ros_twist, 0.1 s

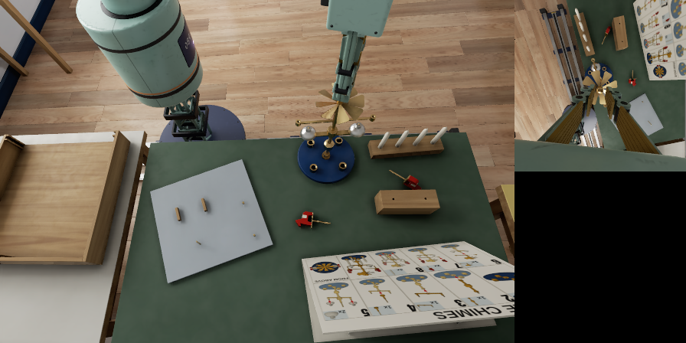R 587 -395 1129, 2 -3 -100, -34 -94 2, 28. Camera 466 -801 1602, -10 41 -91, 99 3 -10

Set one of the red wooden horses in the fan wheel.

twist: {linear: {x: 0.065, y: -0.031, z: 0.071}, angular: {x: -0.02, y: -0.03, z: -0.09}}
gripper: {position: 0.023}
